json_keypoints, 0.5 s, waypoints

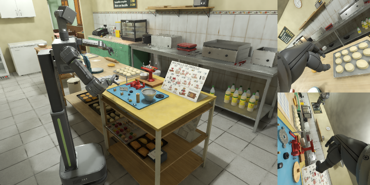R 439 -47 180, 84 23 -49, 15 77 62, 33, tips 13 6 98, 13 67 91, 6 36 62, -8 34 55, -18 33 50. L 515 612 271, 31 14 -94, -72 -61 -33, 16, tips 13 -20 105, 12 -59 105, 5 -37 62, -9 -34 55, -18 -33 50. Base. Camera 123 -1553 765, 28 86 -42, 95 -33 -3
{"right": {"points": [337.3, -74.4, 238.3, 434.6, -67.6, 163.5, 442.7, -26.6, 196.7], "thumb": [13.0, 5.6, 97.5], "index": [13.0, 67.0, 91.5], "middle": [5.5, 36.1, 61.8], "ring": [-8.2, 34.2, 55.3], "little": [-17.9, 32.8, 49.9]}, "left": {"points": [477.3, 595.3, 383.6, 502.1, 601.4, 265.1, 527.6, 623.1, 276.8], "thumb": [12.6, -19.8, 104.8], "index": [12.3, -59.3, 105.5], "middle": [5.3, -36.6, 62.0], "ring": [-8.6, -33.9, 55.3], "little": [-18.1, -33.0, 50.1]}, "base": [0.0, 0.0, 0.000]}

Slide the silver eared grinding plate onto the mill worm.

{"right": {"points": [352.8, -3.3, 258.9, 414.3, -3.4, 153.1, 430.9, 35.8, 173.3], "thumb": [12.8, 11.1, 91.9], "index": [13.6, 63.3, 90.8], "middle": [5.5, 36.1, 61.9], "ring": [-8.2, 34.2, 55.4], "little": [-17.8, 32.9, 49.6]}, "left": {"points": [477.5, 595.1, 383.5, 502.3, 601.5, 265.0, 527.8, 623.0, 276.7], "thumb": [12.7, -19.8, 104.8], "index": [12.2, -59.1, 105.6], "middle": [5.4, -37.1, 62.1], "little": [-17.9, -33.1, 50.2]}, "base": [-0.1, 0.0, 0.000]}
